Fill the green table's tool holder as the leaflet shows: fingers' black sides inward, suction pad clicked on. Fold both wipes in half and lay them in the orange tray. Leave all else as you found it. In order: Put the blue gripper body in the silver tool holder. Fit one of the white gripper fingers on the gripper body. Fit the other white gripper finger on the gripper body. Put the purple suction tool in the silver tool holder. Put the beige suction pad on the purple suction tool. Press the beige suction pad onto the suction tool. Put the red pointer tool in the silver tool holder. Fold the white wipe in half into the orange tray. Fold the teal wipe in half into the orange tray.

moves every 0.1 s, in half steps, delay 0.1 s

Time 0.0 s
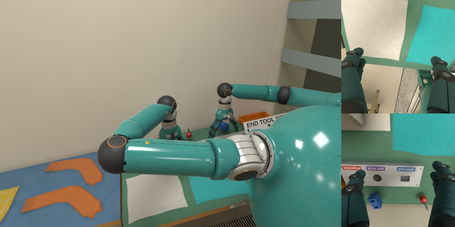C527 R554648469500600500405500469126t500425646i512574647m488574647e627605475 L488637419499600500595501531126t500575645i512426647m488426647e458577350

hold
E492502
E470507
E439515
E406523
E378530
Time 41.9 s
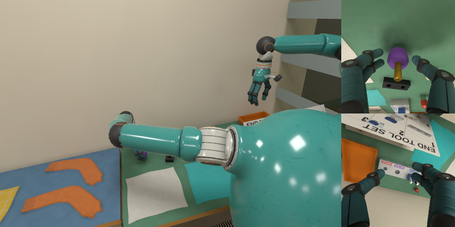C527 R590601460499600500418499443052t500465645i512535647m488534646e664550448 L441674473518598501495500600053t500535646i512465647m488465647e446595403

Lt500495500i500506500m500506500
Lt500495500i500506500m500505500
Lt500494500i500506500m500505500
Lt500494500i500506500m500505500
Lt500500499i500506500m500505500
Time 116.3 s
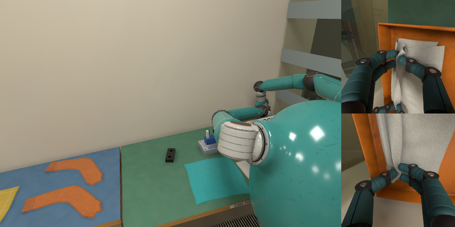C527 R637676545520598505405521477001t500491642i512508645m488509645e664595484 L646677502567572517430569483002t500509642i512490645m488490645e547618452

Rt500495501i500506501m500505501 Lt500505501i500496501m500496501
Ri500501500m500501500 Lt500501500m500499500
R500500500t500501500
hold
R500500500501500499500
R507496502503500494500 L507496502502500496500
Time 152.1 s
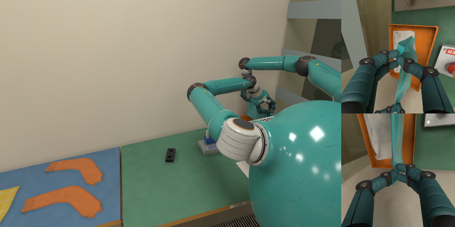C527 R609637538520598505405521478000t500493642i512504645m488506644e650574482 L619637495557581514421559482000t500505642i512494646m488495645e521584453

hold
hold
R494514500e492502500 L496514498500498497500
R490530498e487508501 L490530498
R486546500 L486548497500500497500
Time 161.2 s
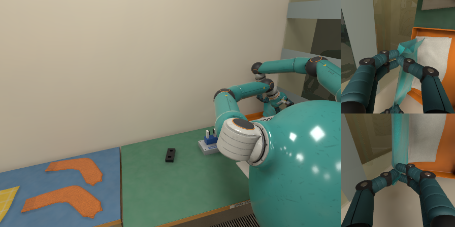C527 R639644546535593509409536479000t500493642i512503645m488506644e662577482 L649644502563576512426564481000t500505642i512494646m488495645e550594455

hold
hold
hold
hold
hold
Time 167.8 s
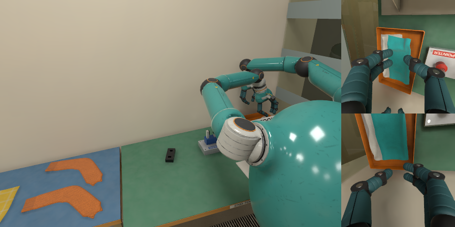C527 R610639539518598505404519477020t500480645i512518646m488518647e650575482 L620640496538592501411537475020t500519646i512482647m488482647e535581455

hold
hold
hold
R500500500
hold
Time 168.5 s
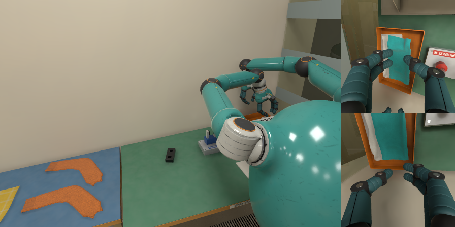C527 R610639539518598505404519477020t500480645i512518646m488518647e650575482 L620639496538592501411537475020t500519646i512482647m488482647e535581455

done
